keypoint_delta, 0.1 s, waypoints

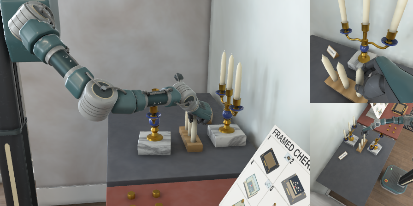R 156 544 1296, -18 82 55, 96 2 28, 12, tips 15 33 125, 24 59 125, 6 61 126, -10 40 60, -21 40 55. Base. Camera 671, 0 34 94, 100 1 0

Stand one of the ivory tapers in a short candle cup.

R497460502511500503488499497t501516495i499493497m500491497r500500498l500501499 B500500500
